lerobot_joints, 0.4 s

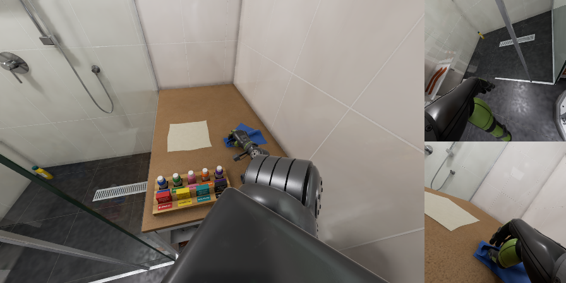R joints -26 12 52 105 61 -23 -30, 308 -599 852, 58 -29 -77, 63 -44 64, 10, tips 15 35 123, 22 58 126, 4 61 125, -13 60 122, -29 63 110. L joints -30 42 -3 120 22 -58 26, 280 320 724, -17 0 -99, -99 0 17, 96, tips 15 12 123, 21 -106 124, 4 -106 125, -13 -107 122, -28 -104 102. Torso joints 444. Base. Head -55 45. Camera 65 -67 1416, 41 -58 -71, -82 -57 0
{"right_j1.pos": -25.7, "right_j2.pos": 12.0, "right_j3.pos": 51.6, "right_j4.pos": 105.0, "right_j5.pos": 61.1, "right_j6.pos": -23.5, "right_j7.pos": -30.2, "right_grip.pos": 11, "right_thumb_x.pos": 15.0, "right_thumb_y.pos": 34.6, "right_thumb_z.pos": 123.1, "right_index_x.pos": 21.8, "right_index_y.pos": 58.4, "right_index_z.pos": 125.8, "right_middle_x.pos": 4.0, "right_middle_y.pos": 61.2, "right_middle_z.pos": 124.6, "right_ring_x.pos": -12.9, "right_ring_y.pos": 59.7, "right_ring_z.pos": 121.9, "right_little_x.pos": -28.7, "right_little_y.pos": 62.5, "right_little_z.pos": 110.0, "left_j1.pos": -30.0, "left_j2.pos": 42.2, "left_j3.pos": -2.6, "left_j4.pos": 120.5, "left_j5.pos": 22.5, "left_j6.pos": -57.9, "left_j7.pos": 25.8, "left_grip.pos": 100, "left_thumb_x.pos": 15.0, "left_thumb_y.pos": 12.0, "left_thumb_z.pos": 123.1, "left_index_x.pos": 21.1, "left_index_y.pos": -105.7, "left_index_z.pos": 124.2, "left_middle_x.pos": 4.0, "left_middle_y.pos": -106.2, "left_middle_z.pos": 125.3, "left_ring_x.pos": -12.6, "left_ring_y.pos": -106.9, "left_ring_z.pos": 121.5, "left_little_x.pos": -28.2, "left_little_y.pos": -104.4, "left_little_z.pos": 102.2, "t1.pos": 443.9, "forward.pos": 0.0, "left.pos": 0.0, "turn_left.pos": 0.0, "pan.pos": -54.9, "tilt.pos": 45.0}

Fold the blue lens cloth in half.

{"right_j1.pos": -26.1, "right_j2.pos": 11.7, "right_j3.pos": 51.6, "right_j4.pos": 105.4, "right_j5.pos": 61.3, "right_j6.pos": -23.4, "right_j7.pos": -30.3, "right_grip.pos": 24, "right_thumb_x.pos": 15.0, "right_thumb_y.pos": 27.6, "right_thumb_z.pos": 124.1, "right_index_x.pos": 20.8, "right_index_y.pos": 66.4, "right_index_z.pos": 124.8, "right_middle_x.pos": 4.0, "right_middle_y.pos": 66.2, "right_middle_z.pos": 124.6, "right_ring_x.pos": -12.9, "right_ring_y.pos": 66.7, "right_ring_z.pos": 121.9, "right_little_x.pos": -27.7, "right_little_y.pos": 68.5, "right_little_z.pos": 108.9, "left_j1.pos": -30.0, "left_j2.pos": 42.1, "left_j3.pos": -2.6, "left_j4.pos": 120.5, "left_j5.pos": 22.5, "left_j6.pos": -57.9, "left_j7.pos": 25.8, "left_grip.pos": 100, "left_thumb_x.pos": 15.0, "left_thumb_y.pos": 12.0, "left_thumb_z.pos": 123.1, "left_index_x.pos": 21.1, "left_index_y.pos": -105.6, "left_index_z.pos": 124.2, "left_middle_x.pos": 4.0, "left_middle_y.pos": -106.2, "left_middle_z.pos": 125.3, "left_ring_x.pos": -12.6, "left_ring_y.pos": -106.9, "left_ring_z.pos": 121.5, "left_little_x.pos": -28.2, "left_little_y.pos": -104.4, "left_little_z.pos": 102.2, "t1.pos": 443.9, "forward.pos": 0.0, "left.pos": 0.1, "turn_left.pos": 0.0, "pan.pos": -54.9, "tilt.pos": 45.0}
